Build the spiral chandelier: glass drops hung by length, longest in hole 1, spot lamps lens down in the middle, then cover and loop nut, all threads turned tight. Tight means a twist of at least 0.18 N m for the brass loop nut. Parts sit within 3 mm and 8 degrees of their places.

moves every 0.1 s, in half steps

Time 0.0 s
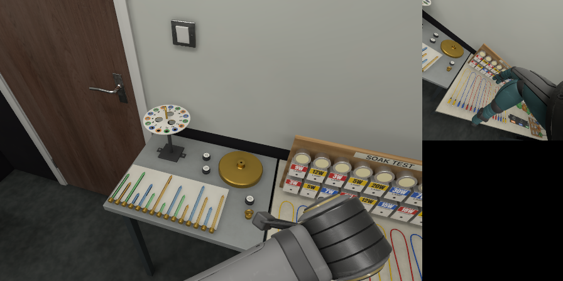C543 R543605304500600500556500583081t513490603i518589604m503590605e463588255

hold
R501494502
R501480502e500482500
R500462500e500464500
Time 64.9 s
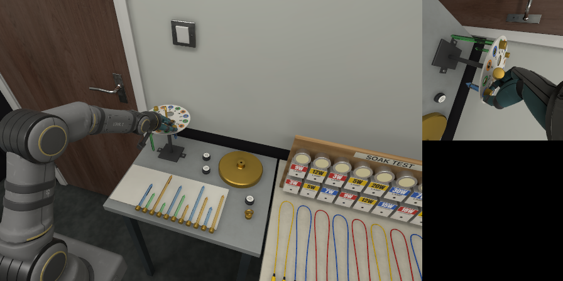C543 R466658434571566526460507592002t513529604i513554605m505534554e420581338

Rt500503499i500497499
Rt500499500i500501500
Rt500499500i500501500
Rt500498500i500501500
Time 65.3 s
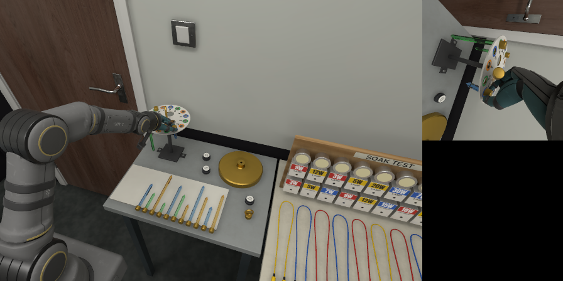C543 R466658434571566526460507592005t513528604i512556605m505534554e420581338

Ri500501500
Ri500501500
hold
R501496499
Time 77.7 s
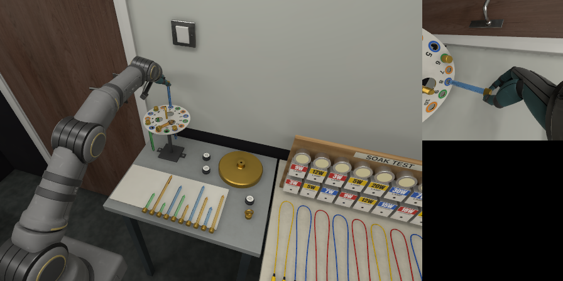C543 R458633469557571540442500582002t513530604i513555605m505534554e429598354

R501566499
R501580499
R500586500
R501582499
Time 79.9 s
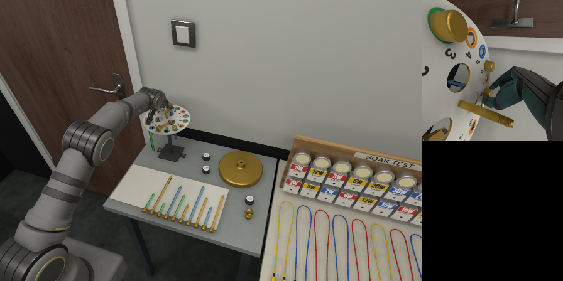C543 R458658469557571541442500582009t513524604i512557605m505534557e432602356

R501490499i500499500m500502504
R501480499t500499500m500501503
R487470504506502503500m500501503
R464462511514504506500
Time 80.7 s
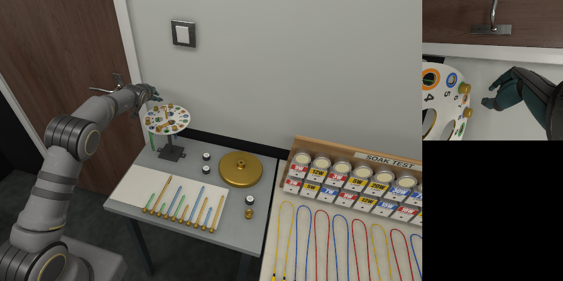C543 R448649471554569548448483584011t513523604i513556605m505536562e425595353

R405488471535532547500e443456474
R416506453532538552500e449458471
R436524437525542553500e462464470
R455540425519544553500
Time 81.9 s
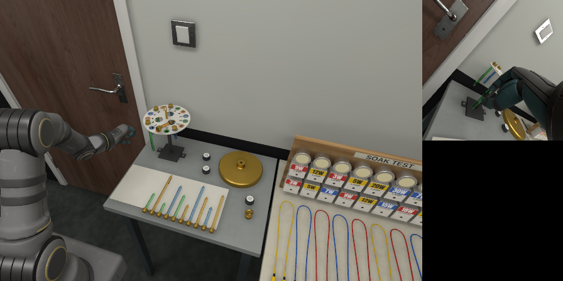C543 R425671429524587543557451566011t513523604i513556605m505536562e411582342

R519562388504556531500
R520560386505556528500
R521556385507558526500
R524552382508558523500
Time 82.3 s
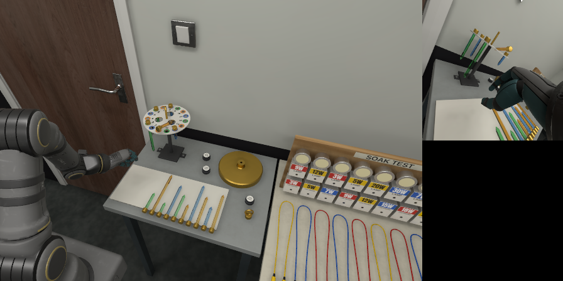C543 R428682408522590539584462539011t513523604i513556605m505536562e410582342

R524548382509560519500
R526544381509560516500
R524540382512562513500
R526540384515564511500
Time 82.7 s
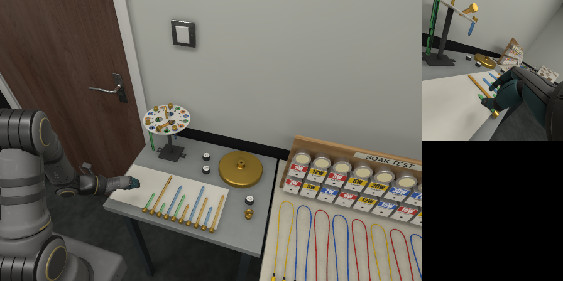C543 R433690387527589536595470503011t513523604i513556605m505536562e410583343

R522536400514558506500
R517532430511544503500
R511526459507528502500
R506518483
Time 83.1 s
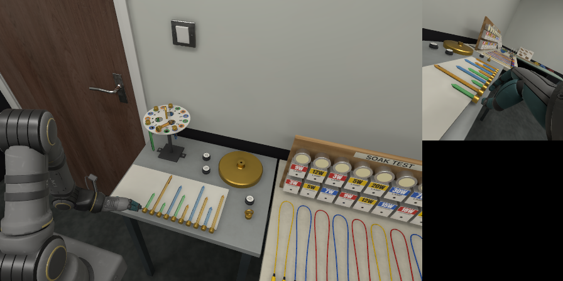C543 R436695373534588534593473475011t513523604i513556605m505536562e409587348

R503510494
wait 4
R501500501
hold
hold
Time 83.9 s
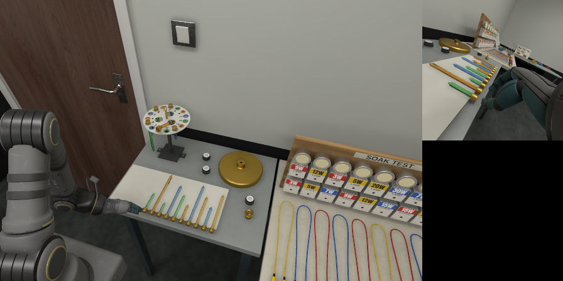C543 R436697371535588533592474471011t513523604i513556605m505536562e410588349

R510510505513496496500
R518520511526492493500
R521534516534490490500
R518540519534488490500
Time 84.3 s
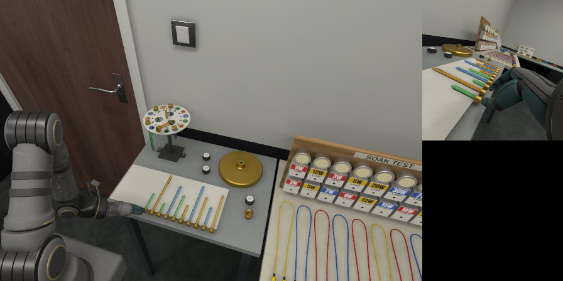C543 R439699373537581545592474471011t513523604i513556605m505536562e408592353

R513540518526492493500
R509536513516494496500
R504526510
R501518507
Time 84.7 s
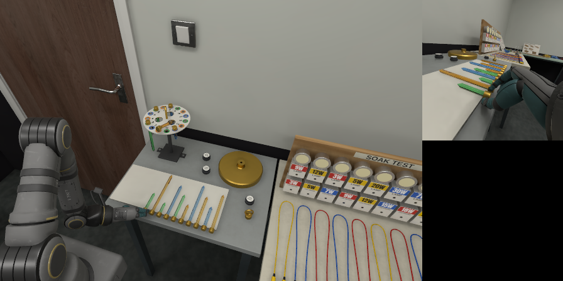C543 R440706376538574556592474472011t513523604i513556605m505536562e406602360

R498510504500500500500
hold
Rt499499500
hold
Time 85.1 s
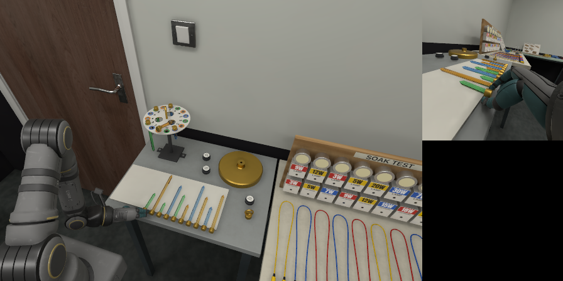C543 R440707377538574556592474472010t514524604i513556605m505536562e406604361

hold
Rt498503500i500495500
hold
Rt499503500i501494500
Rt499499500i500498499
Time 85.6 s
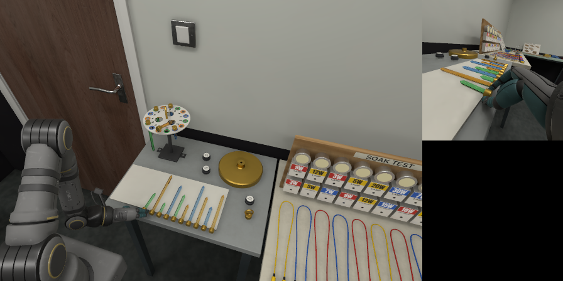C543 R440707377538574556592474472007t514526604i513553606m505536562e406604361

Rt500510497i502488496m500500499
Rt501521492i504478490m500500497
Rt502525490i505476489
Rt501517494i503484494m500500497
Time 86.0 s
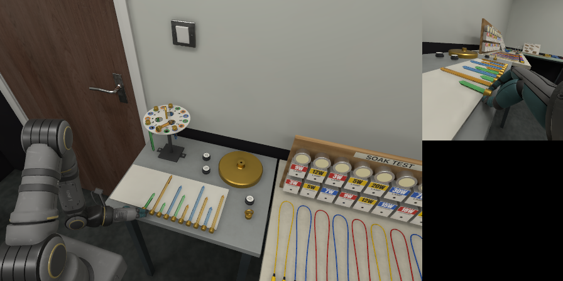C543 R440707377538574556592474472004t514527604i513551605m505537560e406604361

Rt500512496i502489496m500500497
hold
Rm500500497
Rt500511496
hold
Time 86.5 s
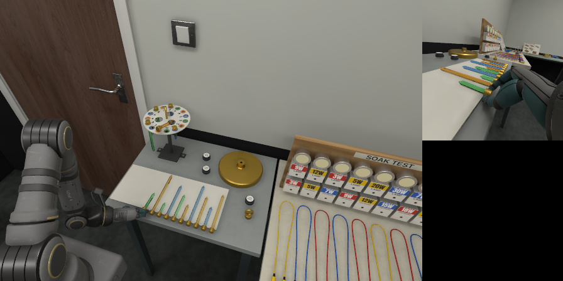C543 R440707377538574556592474472005t514527604i513552605m505537555e406604361

Rm500500498
Ri502488496m499497498
hold
hold
hold
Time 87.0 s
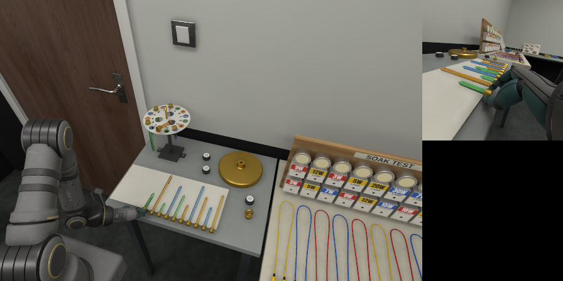C543 R440707377538574556592474472003t514527604i514552605m504534554e406604361

hold
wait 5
R503492500
R503484500
R501474499
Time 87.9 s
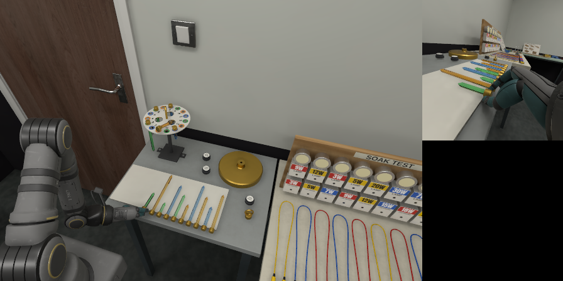C543 R440706377538574556592474472003t513527604i514552605m504534553e406602361

R501466501499500499500
R505458509493496490500
R513452518484492480500
R524446529478486474500
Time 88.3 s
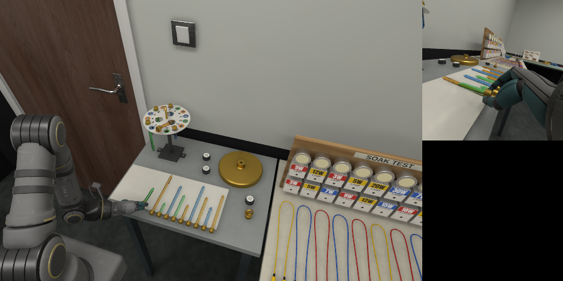C543 R441698378541574552591466477003t513527604i514552605m504534553e406597357

R537440540477482472500
R553430552477476469500
R568420559476472465500
R577412562476468465500
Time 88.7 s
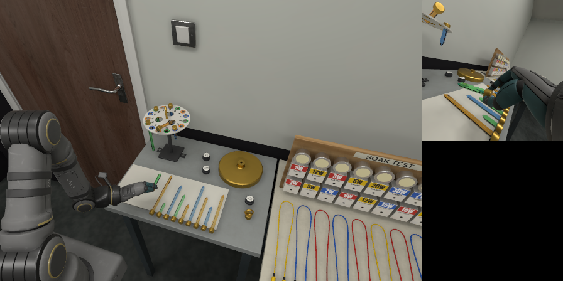C543 R451685388548573548584447497003t513527604i514552605m504534553e408590351

R580408560476466465500
R578406555477464467500
R579406553477464467500
R574404551477462467500
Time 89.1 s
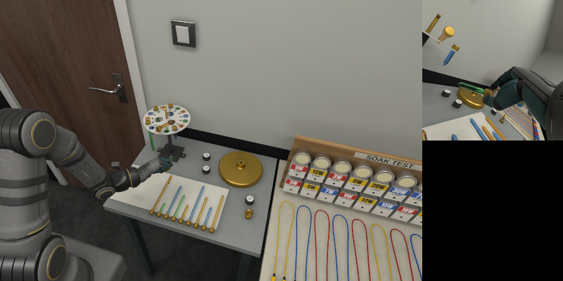C543 R464671397552570548572433519003t513527604i514552605m504534553e412582342

R572404551476460465500
R566404548475460464500
R562406549475458464500
R555408550475458464500
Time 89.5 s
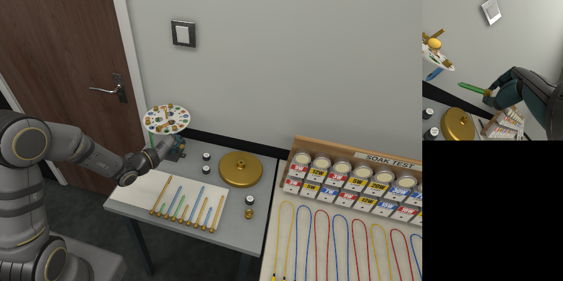C543 R477651407555566551545425549003t513527604i514552605m504534553e416577332

R546412553475456464500
R535418555473456462500
R526424558472456461500
R516434561472456461500
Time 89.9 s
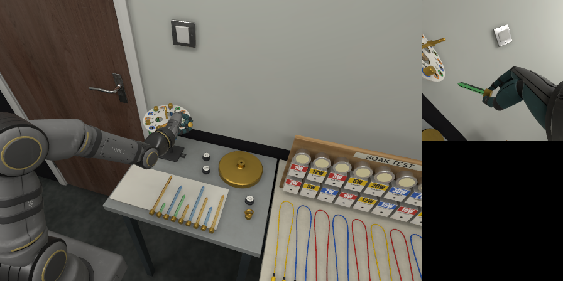C543 R483638416556562555515427567003t513527604i514552605m504534553e418574327

R507442567470456459500
R497454571469456461500
R490466572466456460500
R482478571466456460500
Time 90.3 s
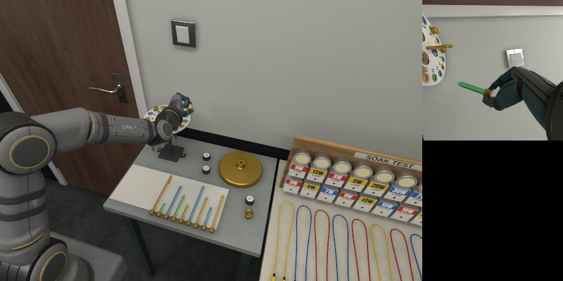C543 R483629428556559558479442579003t513527604i514551605m504534553e420576329

R477488570465456462500
R472500570463456463500
R473512565462458465500
R474528557460458466500
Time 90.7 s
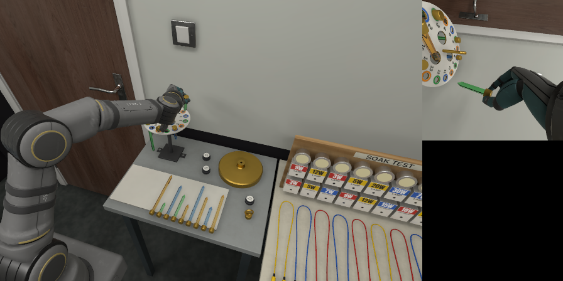C543 R478629441554560560447469579003t513527604i514552605m504534553e423579335

R478536544459460467500
R485536528466468475500
R494528514474478483500
R498516504485488490500
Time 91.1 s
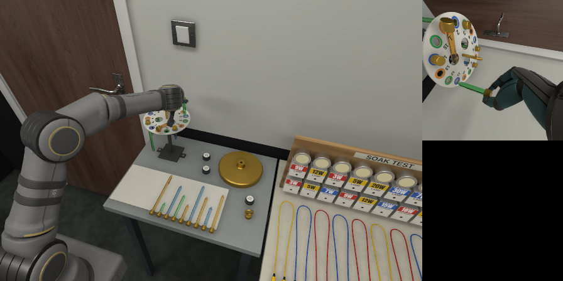C543 R475635447552564557428497569003t513527604i514552605m504534553e424585343

hold
R500502500
hold
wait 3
R501506501496500501500
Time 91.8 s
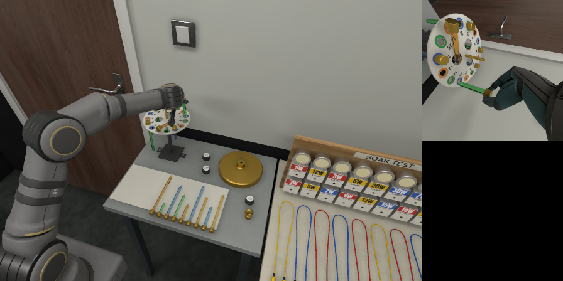C543 R475636447552564556427500568003t513527604i514552605m504534553e424586344

R501514501493500504500
R503520503
R501524501
R501530501
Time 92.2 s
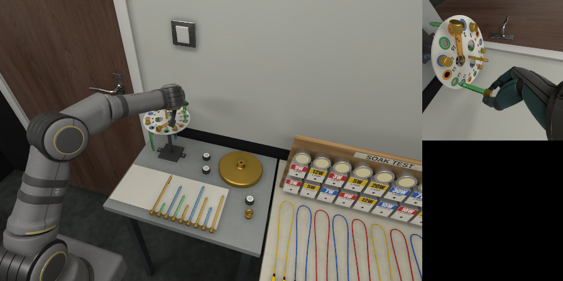C543 R475639447551567554427501568003t513527604i514552605m504534553e425587346

R500538500
R501550499
R501562499
R501568499
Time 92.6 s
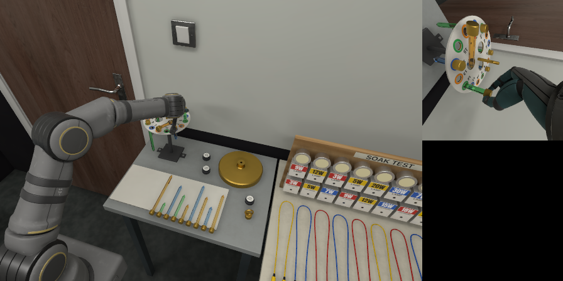C543 R475646447551567554427501568003t513527604i514552605m504534553e426589347

R501564499
R499550499
R500534500
R500520500
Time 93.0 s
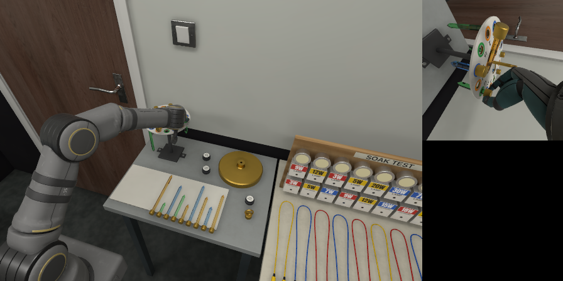C543 R475657447551567554427501568003t513527604i514552605m504534553e428591349

hold
hold
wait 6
Rt501506498i501494498
Rt501500500i500499500
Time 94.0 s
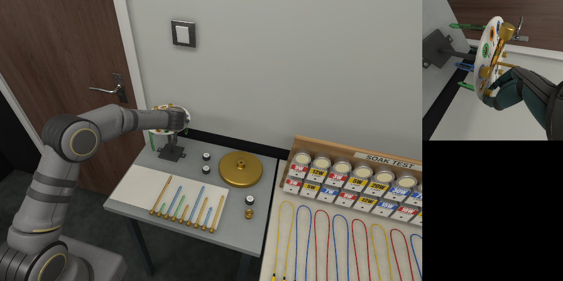C543 R475658447551567554427501568004t513526604i514552605m504534553e428592349

Rt500499500i500501500
Rt500499500i500502500
Rt500499500
hold
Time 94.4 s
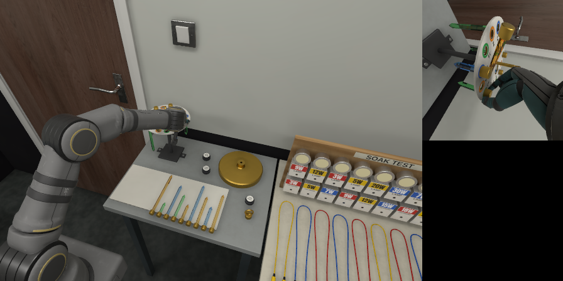C543 R475658447551567554427501568007t514525604i514554605m504534553e428592349

hold
R500498500
R500490500
R500480500i500501500m500500502
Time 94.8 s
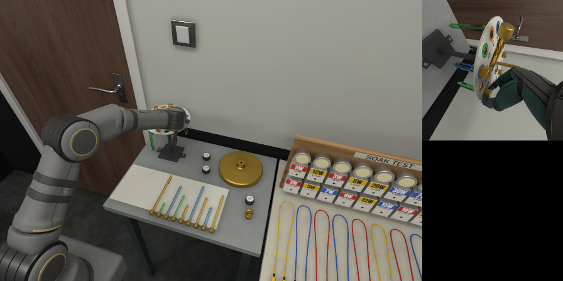C543 R475658447551567554427501568007t513524604i514554605m504534553e428592349

R506472495504504504500m501501504
R516470485511514515500t499499500i499501500m501501505
R525474474516526526500i499501500m501501504
R528478469521532532500t499498500
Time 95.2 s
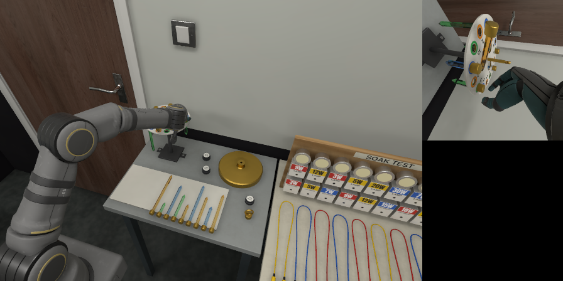C543 R477653445550568554432492573009t513524604i513555605m505534558e428589347

R530486462525538536500t500499501i500501500m500500502
R529492454531544542500t500499501m500500502
R528500447532548547500
R522508444534552548500m500501501
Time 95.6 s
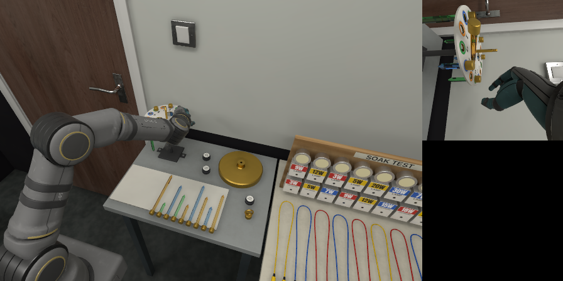C543 R482651437546570554459464583011t513522605i513557605m505534560e429585341

R514520441534554548500m500501501
R507532439532558547500
R495540436529558544500m500501501
R486550434525560542500
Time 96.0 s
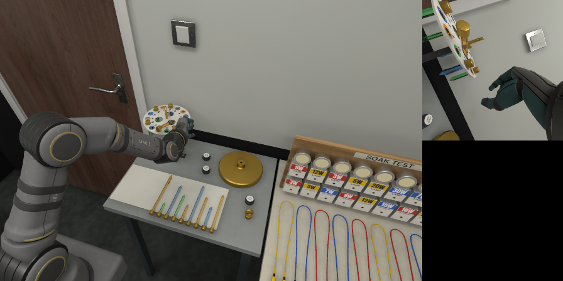C543 R483656427544573553501441581011t513522605i513557605m505535561e427582338

R476556430522562542500m500501501
R466562428518562540500
R458564425515562540500
R449564422514560539500
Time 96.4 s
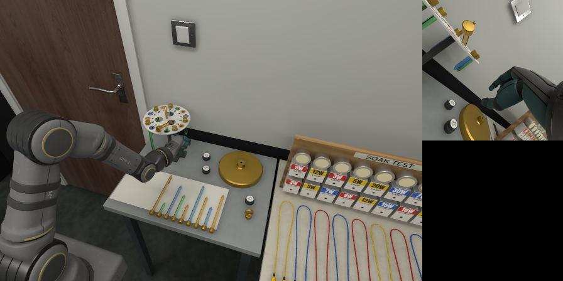C543 R478666415543577547540437567012t513522605i513557605m505536562e422581339

R444564419513560537500
R440562417511560536500
R437560414510560534500
R433556412509560533500
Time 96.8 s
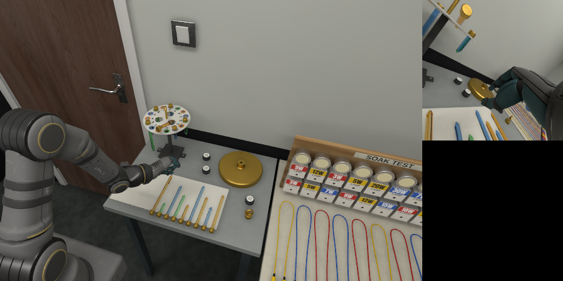C543 R467678398540584537577447537012t513522605i513557605m505536562e417581341

R428552411510560532500
R427548412512560530500
R427548412513562529500
R426548414514564527500
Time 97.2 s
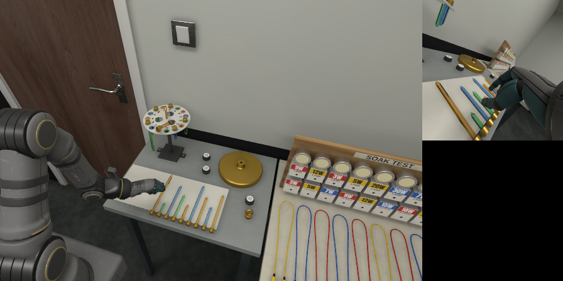C543 R454688382536589529592462502012t513522605i513557605m505536562e412582342

R434544425513558523500
R450536448512544516500
R471528472508528509500
R486518491
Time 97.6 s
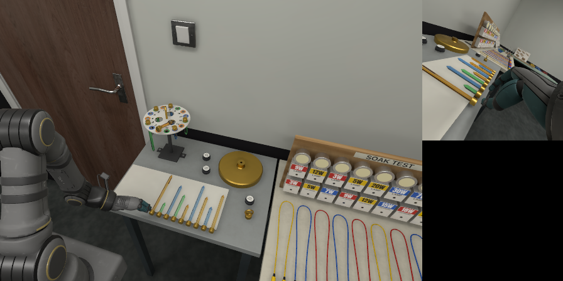C543 R444694370534590525592473472012t513522605i513557605m505536562e410584345

R496510498
hold
R501502501500500503500
hold
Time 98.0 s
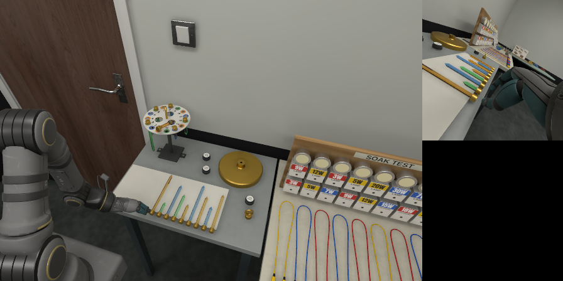C543 R443696370534591525592474470012t513522605i513557605m505536562e410585346

hold
R501500501500500500500
hold
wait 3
R508510503516494496500
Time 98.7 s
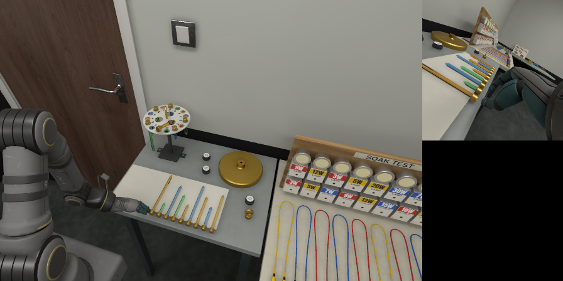C543 R443696370534591525592474470012t513522605i513557605m505536562e410585346

R514520506532490490500
R519534509543486485500
R517540512546486485500
R514542512536488489500
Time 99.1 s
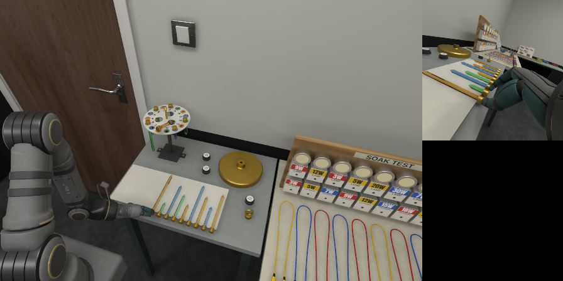C543 R446701372538580546592473471012t513522605i513557605m505536562e407594354

R510538510523492495500
R504530507
R500520506
R498510504
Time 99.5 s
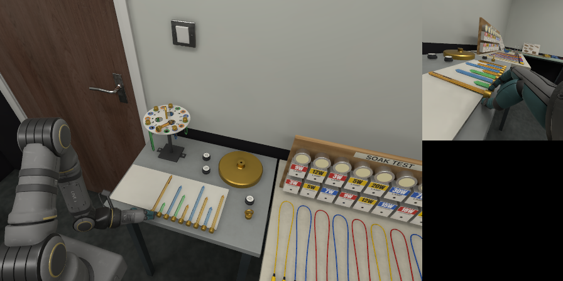C543 R447706374538574555592474472012t513522605i513557605m505536562e405603360

hold
hold
Rt500503500i500501500
Rt500505500
hold
